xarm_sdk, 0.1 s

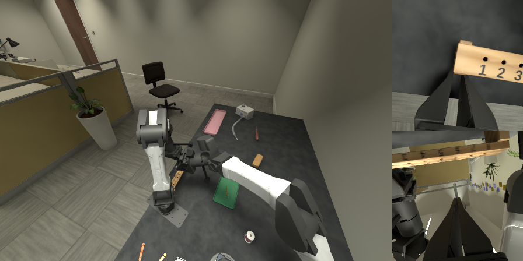R 195 325 108, -37 85 -38, -91 -41 -2, 3. L 298 379 17, 5 -36 -93, -99 -16 1, 13. Camera -88 46 657, 65 42 -63, 54 -84 0
right.set_servo_cartesian([195.3, 325.0, 107.9, -176.8, 67.5, -62.8])
right.set_gripper_position(29)
left.set_servo_cartesian([298.1, 379.2, 16.6, 179.5, -21.2, -80.6])
left.set_gripper_position(145)

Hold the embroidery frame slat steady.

right.set_servo_cartesian([195.1, 325.0, 107.9, -176.5, 67.5, -62.4])
right.set_gripper_position(0)
left.set_servo_cartesian([298.1, 379.3, 16.6, 179.4, -21.2, -80.6])
left.set_gripper_position(32)
